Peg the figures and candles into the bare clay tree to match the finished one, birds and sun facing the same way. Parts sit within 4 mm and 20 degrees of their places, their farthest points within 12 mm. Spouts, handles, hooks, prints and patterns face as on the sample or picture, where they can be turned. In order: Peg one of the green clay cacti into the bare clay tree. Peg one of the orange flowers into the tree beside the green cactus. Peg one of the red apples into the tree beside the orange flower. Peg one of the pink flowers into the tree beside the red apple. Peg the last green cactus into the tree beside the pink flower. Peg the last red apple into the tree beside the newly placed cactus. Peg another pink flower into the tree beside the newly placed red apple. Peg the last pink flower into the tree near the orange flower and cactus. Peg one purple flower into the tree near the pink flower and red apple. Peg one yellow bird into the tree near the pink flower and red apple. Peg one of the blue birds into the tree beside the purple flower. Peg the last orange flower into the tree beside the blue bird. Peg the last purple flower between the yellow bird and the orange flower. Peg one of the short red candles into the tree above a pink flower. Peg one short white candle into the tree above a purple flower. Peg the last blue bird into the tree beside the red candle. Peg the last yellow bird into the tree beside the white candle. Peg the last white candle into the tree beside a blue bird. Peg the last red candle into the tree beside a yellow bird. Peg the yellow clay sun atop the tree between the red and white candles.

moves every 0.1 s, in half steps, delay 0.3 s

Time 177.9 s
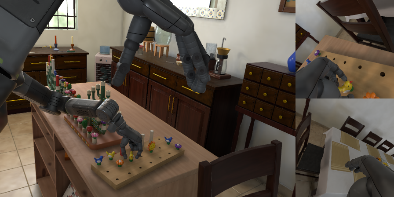C519 R505524345500600500599500516096t515488623i521606624m504606625r487607622l472604602e450531296 L496645482500600500401500489017t515475624i515431626m506456574r490459566l479461559e405607520

Lt500496500i501506500
Lt500496500i501506500
L498496501t500499499i500503499
L498484501t500495499i500506498m500500499r500500499l500500499
L498468501t501490497i502510496m500500497r500500497l500500497
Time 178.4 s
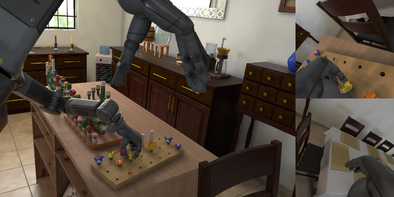C519 R505524345500600500599500516096t515488623i521606624m504606625r487607622l472604602e451531296 L496645482500600500401500489008t515470625i516439626m506456574r490459566l479461559e405607520

L498450501t501488496i502511496
L494440502m500500497r500500497l501500497
L483426512t501488497i501511497m500500497r500500497l501499498
L470416522497498499500m500500497l501499498
L449412537497496499500m500500497r500500497l500500498e470454546
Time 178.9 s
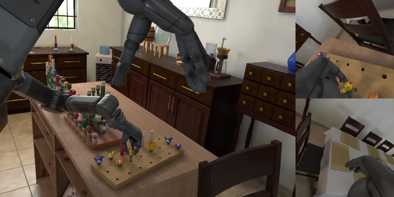C519 R505524345500600500599500516096t515488623i521606624m504606625r487607622l472604602e451531296 L496639482500600500401500489006t515470624i516441625m506456572r490459564l479461557e406606521

L434418548497492499500m500500497r500500497l500500498e451446554
L422430562498488501500
L419440570496486502500i502512496m500500497r500499497l500499498
L419450579496484502500
L419456581496484500500
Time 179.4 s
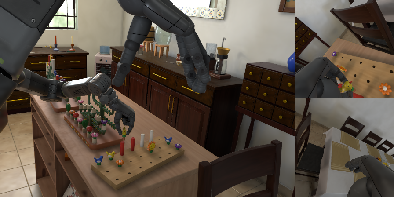C519 R505524345500600500599501516096t515488623i521606624m504606625r487607622l472604602e451531296 L486619490501600499401501485006t516469624i516441626m506456567r490459559l479460554e401597529

L432468571497486499500m500499497r499499499l500499499
L448478557498488501500
L460484548498490501500
L458482553500488500500r500499499e437300496
L449478563500486500500
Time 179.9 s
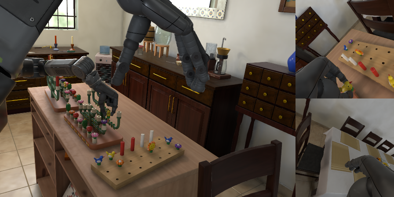C519 R505524345500600500599500516096t515488623i521606624m504606625r487607622l472604602e451531296 L468609508502600496404501473007t516469624i516441626m507455564r490458557l478459551e377575542

L438476579500484500500
L431474588500482500500
L428476596501482502500
L429478598501482502500
L432484599503482501500
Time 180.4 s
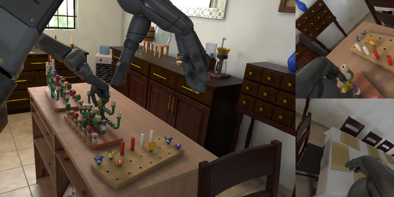C519 R505524345500600500599500516096t515488623i521606624m504606625r487607622l472604602e451532296 L456604523502600496407500462007t516469624i516441626m507455563r490457556l478458551e362533539

L434490598503484503500
L437498601503486503500
L442508603503488503500
L450524602503488503500
L461542597503492503500
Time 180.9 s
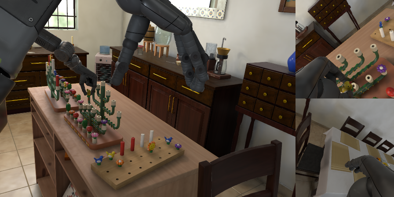C519 R505524345500600500599500516096t515488623i521606624m504606625r487607622l472604602e451532296 L438601548501600497414500449007t516469624i516441626m507455563r490457556l478458551e350515527

L474554587503496501500
L488556568503498501500
L496552547
L500542526
L501526513
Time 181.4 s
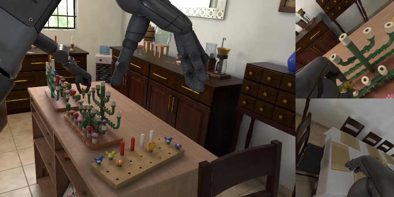C519 R505524345500600500599500516096t515488623i521606624m504606625r487607622l472604602e451532296 L428609571500600499418500443007t516469624i516441626m507455563r490457556l478458551e348519528

L502510504
hold
hold
hold
hold
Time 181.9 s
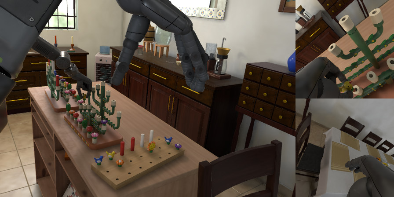C519 R505524345500600500599500516096t515488623i521606624m504606625r487607622l472604602e451532296 L428617577500600500418500443007t516469624i516441626m507455563r490457556l478458551e351526533

hold
L503498497
L505498496
hold
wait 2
L502498499
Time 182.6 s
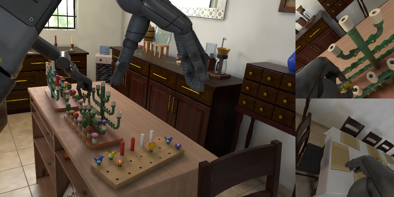C519 R505524345500600500599500516096t515488623i521606624m504606625r487607622l472604602e451532296 L428617577500600500418500443007t516469624i516441626m507455563r490457556l478458551e351526533

L503502501502500499500
L503506501
L502510499502498499500
L502510499
L502510499
L502508499
L501510497
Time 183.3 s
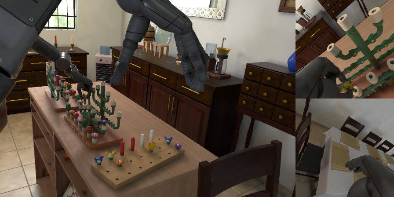C519 R505524345500600500599500516096t515488623i521606624m504606625r487607622l472604602e451532296 L429619577500600501418501442007t516469624i516441626m507455563r490457556l478458551e352526533

L501510497
L499510498
L500508500
L500510500
L501508497
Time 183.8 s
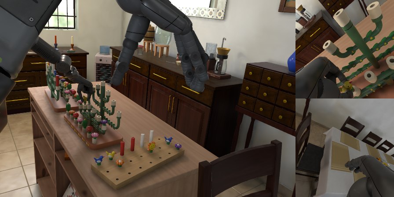C519 R505524345500600500599500516096t515488623i521606624m504606625r487607622l472604602e451532296 L429622577501600501419501442007t516469624i516441626m507455563r490457556l478458551e353527534

hold
L501500497
hold
hold
Lt501494498i501506498
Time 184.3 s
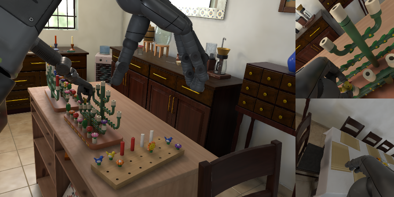C519 R505524345500600500599500516096t515488623i521606624m504606625r487607622l472604602e451532296 L429624577501600501419501442007t516469624i516441626m507455563r490457556l478458551e354528535

L502498499t500499500i500501500
Lt500501500i500499500
Lt500501500i500498500
Lt500502500i500498500
L501494497t500503500i499497500
L501482497t500506500i499492500m500500502r500502502l500501501
L501466497t500504500m500502507r500503504l500501503
L499460498t500501500i500495500m500501505r500502506l500501503
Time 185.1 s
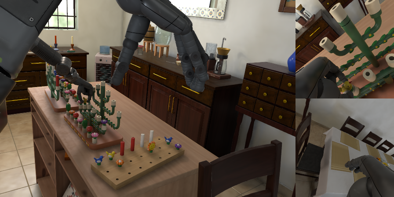C519 R505524345500600500599500516096t515488623i521606624m504606625r487607622l472604602e451532296 L429624577500600501419501442010t515472624i516438626m507455562r490457556l478458551e354528535

L498460496m500501507l501501506e491478489
L499464487500504500500m500500505r500500503l501501505e490478487
L496464476500506500500t500502500i500499499m500500505r500500502
L494462457498510501500t500503500i500497499r500500502l500501502
L494454440498514501500i500497500m500500502r500500502
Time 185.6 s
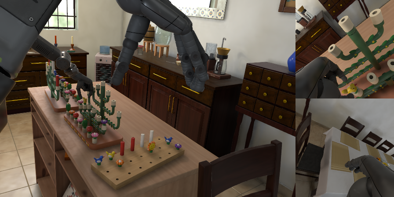C519 R505524345500600500599500516096t515488623i521606624m504606625r487607622l472604602e451531296 L429616577501600501419501442017t515475624i515431626m507456570r490460562l479460556e352525533

L496450421498522501500t500502500r500500502
L503450405500528500500r500500502
L514456396500534500500
L524468394498538501500
L534482396498540501500
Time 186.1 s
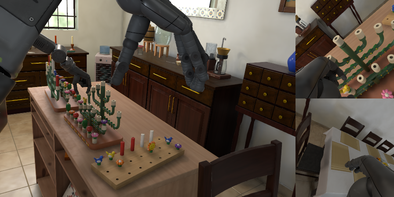C519 R505524345500600500599500516096t515488623i521606624m504606625r487607622l472604602e451531296 L427606564500600500412500453021t515478624i515428626m507457574r490460565l478461559e346518527

L540494400498540501500
L544502409498540501500
L545508413497540499500
L545510417496540500500
L546514419496540500500
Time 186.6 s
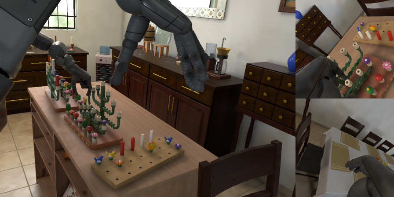C519 R505524345500600500599500516096t515488623i521606624m504606625r487607622l472604602e451531296 L434601538500600500401500483021t515478624i515427626m507457574r490460566l478461559e340518524

L547514423494538501500
L548518425494540501500
L547518427494540501500
L547518427494540501500
L546522426493538503500
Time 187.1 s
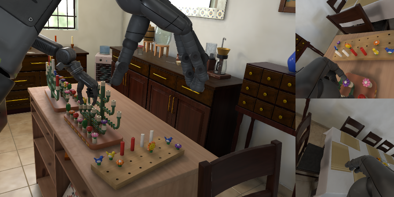C519 R505524345500600500599500516096t515488623i521606624m504606625r487607622l472604602e451531296 L445604519499600497401500517021t515478624i515427626m507457574r490460566l478461559e348528533

L543526423491538504500
L540534422492538506500
L537538419492538506500
L535546415493538505500
L532552412493538505500
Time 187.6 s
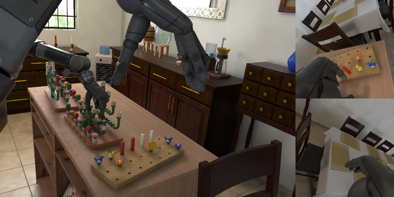C519 R505524345500600500599500516096t515488623i521606624m504606625r487607622l472604602e451531296 L456610500495600491413500549022t515478624i515427626m507457574r490460566l478461559e364549542

L528562414493536505500
L523568422493530505500
L516566441495522504500
L509560461498516501500
L504548479500512500500
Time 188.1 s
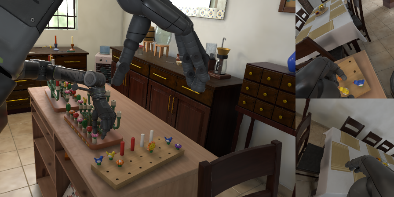C519 R505524345500600500599500516096t515488623i521606624m504606625r487607622l472604602e451531296 L463623480487598488432500573022t515478624i515427626m507457574r490460566l478461559e385577541

L501536491
L498518496500502500500
hold
L500498500
hold
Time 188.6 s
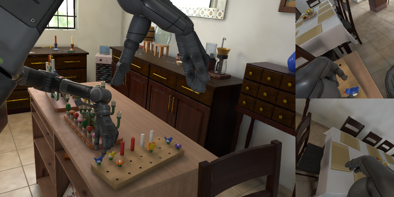C519 R505524345500600500599500516096t515488623i521606624m504606625r487607622l472604602e451531296 L465636472484598489441500581022t515478624i515427626m507457574r490460566l478461559e393588536

hold
hold
hold
L498498501
L496498502
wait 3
L499512498
L499526498498502501500
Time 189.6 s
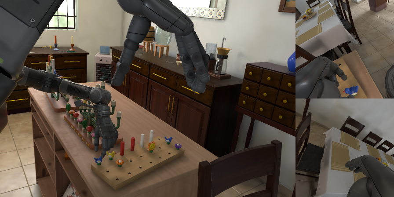C519 R505524345500600500599500516096t515488623i521606624m504606625r487607622l472604602e451531296 L465636472484598489441500581022t515478624i515427626m507457574r490460566l478461559e393588536

L497534499
L497534499
L497528499
L500520500t500497500i500504500
L500510500t500495500i500506500
Lt500495500i500506500
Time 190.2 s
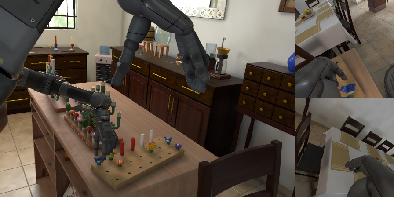C519 R505524345500600500599500516096t515488623i521606624m504606625r487607622l472604602e451531296 L465642472484598488442500581022t515478624i515427626m507457574r490460566l478461559e393591535

Lt500496500i500506500
Lt500496500i500506500
Lt500496500i501506500
Lt500496500i501507500
Lt500496500i501507500
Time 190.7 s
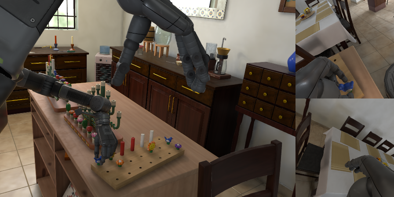C519 R505524345500600500599500516096t515488623i521606624m504606625r487607622l472604602e451531296 L465645472484598488441500581013t515473624i515434626m507457574r490460566l478461559e393592534

L498496501t500498499i500504498
L498484501t500493498i501507497m500500498r500499498l500500499
L498468501t501488496i502511495m500500497r500500497l501500497
L499452503502496499500
L496440506500490500500t501488497m500500497r500500497l501499497
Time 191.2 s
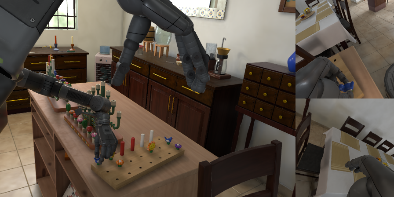C519 R505524345500600500599500516096t515488623i521606624m504606625r487607622l472604602e451531296 L465645472484598488442500581008t515471625i516440626m507457574r490460566l478461559e393592534

L493428520500482500500m500500497r500500497l501499497
L487416536500472500500m500500497
L484416548500464500500m500500497r500500497l500500498
L479420553500460500500
L480430554500458500500m500500497r500499497l500500498
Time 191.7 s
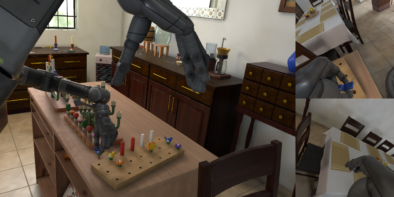C519 R505524345500600500599500516096t515488623i521606624m504606625r487607622l472604602e451531296 L465633474485598487437500577006t515470624i516441625m507456570r490460562l479460555e391586537

L483438555500458500500
L483448555498458501500m500500497l500499498
L483454557498458501500r499499498
L482462560500458500500
L483466562500458500500m500499498r499499499l500499500
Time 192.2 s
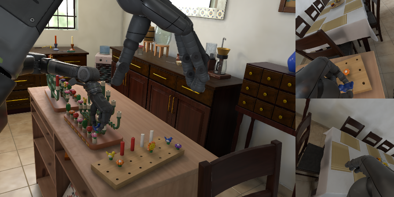C519 R505524345500600500599500516096t515488623i521606624m504606625r487607622l472604602e451531296 L461615486490598483415500552006t515469624i516441625m507456566r490459558l479460552e377567543

L483472562500458500500
L484472564500458500500
L486476563500458500500e459444481
L485478565501458502500
L485484567501458502500
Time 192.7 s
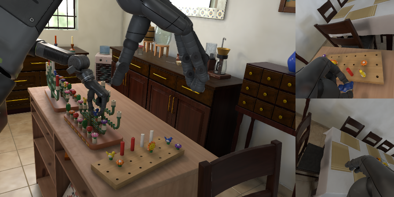C519 R505524345500600500599500516096t515488623i521606624m504606625r487607622l472604602e451531296 L457606501497598480402500519007t516469624i516441625m507455563r490458556l478459551e362545542

L487490571501458502500
L490500574502458499500
L492512577502458499500
L495528579500460500500
L498542575500460500500
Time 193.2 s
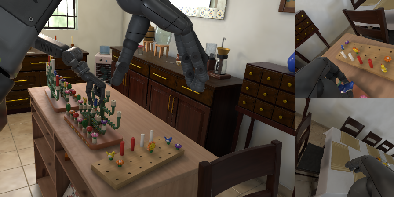C519 R505524345500600500599500516096t515488623i521606624m504606625r487607622l472604602e451531296 L453602518503598480401500483007t516469624i516441625m507455562r490458556l478459551e354533537

L500554565500466500500
L502556551502474499500
L504548533501482502500
L503534518501488502500
L502518506
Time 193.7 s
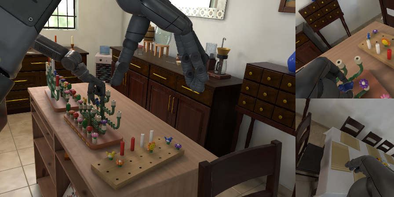C519 R505524345500600500599500516096t515488623i521606624m504606625r487607622l472604602e451531296 L452609536510598482413500451007t516469624i516441625m507455562r490458556l478459551e354532536

L501506502502498499500
hold
hold
Lt502488497i501510497r500499499
hold
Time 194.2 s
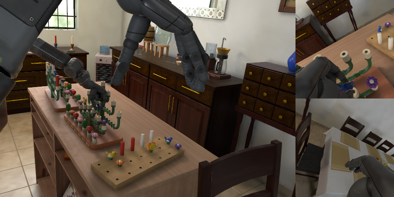C519 R505524345500600500599500516096t515488623i521606624m504606625r487607622l472604602e451531296 L453617542511598483418500443007t516469624i516441625m507455562r490458556l478459551e356536539

hold
L501498497
hold
hold
L502500499500496500500
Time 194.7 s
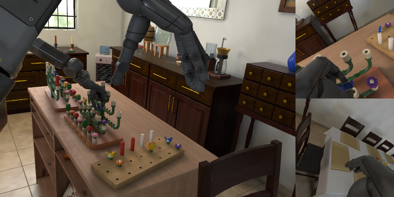C519 R505524345500600500599500516096t515488623i521606624m504606625r487607622l472604602e451531296 L453617541511598484418500443006t516469624i516440625m507455562r490457556l478459551e356536539

L502504499500492500500
L501508497500490500500
L501510497
L501510497
L500510500t500490497
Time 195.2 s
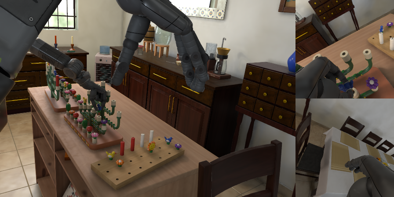C519 R505524345500600500599500516096t515488623i521606624m504606625r487607622l472604602e451531296 L453618541512598484420500441006t517469624i516440625m507455562r490457556l478459551e356537539

L499510498
L499512498
L501512497
L500510500
L500508500
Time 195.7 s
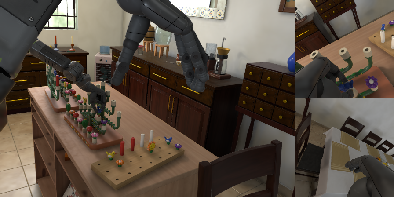C519 R505524345500600500599500516096t515488623i521606624m504606625r487607622l472604602e451531296 L453621541512598484421500439006t516469624i516440625m507455562r490457556l478459551e357539539

L500510500
L501508497
hold
hold
Lt499492498i501509498
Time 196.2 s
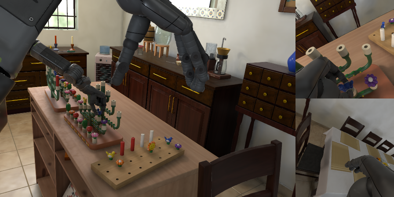C519 R505524345500600500599500516096t515488623i521606624m504606625r487607622l472604602e451531296 L453624541512598484421500439006t516469624i516440625m507455562r490457556l478459551e358540540

L500498500t500497499i501503499
Lt500501500i500499500
Lt500502500i500499500
Lt500502500i499498500
L501496497t500502500i499498500
L501480497t500505500i499493500m500500502r500501501l500501501
L501464497t500504500i500494500m500503504r500503503l500501504
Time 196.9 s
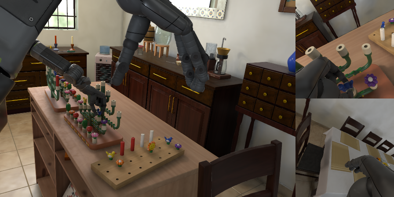C519 R505524345500600500599500516096t515488623i521606624m504606625r487607622l472604602e451531296 L453624541512598484421500439008t516470624i516438626m507455562r490457556l478459551e358541540

L500448496503502501500m499500505r500502506l500501503
L498442490503504501500t499501500m500502506r500501504l501501506
L497434473501510502500t499506500i500494499m500500503r500500503l501501504
L498432455501514502500t500507500i500493499m500500506r500500502l501501504
L506434432503522503500t500506500i500494500r500500502
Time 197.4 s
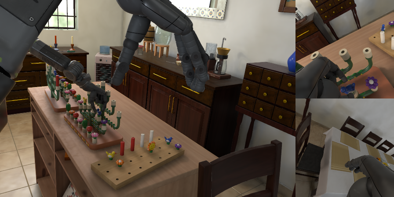C519 R505524345500600500599500516096t515488623i521606624m504606625r487607622l472604602e451531296 L453619541512598485420500439016t516475624i515432626m507457566r490460559l478460554e357538539

L516442415505528502500m499499504r500500502
L528458403505534502500r500500502
L539478398506538504500m500500501r500500502
L547498401508540503500r500500502
L550508404508540503500
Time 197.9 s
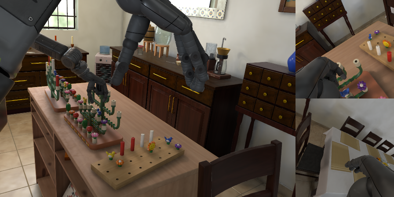C519 R505524345500600500599500516096t515488623i521606624m504606625r487607622l472604602e451531296 L454603529508599486413500451026t515481624i515424625m506457573r490460564l479461559e354532537

L553516410507540501500
L552518412507542501500
L552522412506542499500
L552526412506542499500e601608476
L552540412506542499500
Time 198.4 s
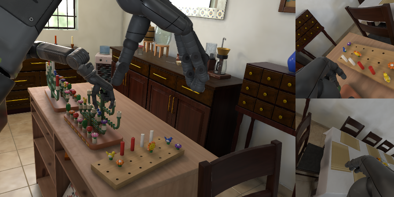C519 R505524345500600500599500516096t515488623i521606624m504606625r487607622l472604602e451531296 L464602506501600491402500482027t515482624i515424626m506457574r490460566l479461559e370556544

L553550416508542499500
L549564422506538498500
L546570430506534498500
L536572443504528498500
L526562458503520497500
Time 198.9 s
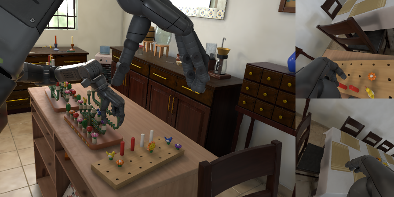C519 R505524345500600500599500516096t515488623i521606624m504606625r487607622l472604602e451531296 L477611485499600497402500519027t515482624i515424626m506457574r490460566l479461559e394584538

L515550474501512497500
L505538487
L500520496500502500500
hold
hold
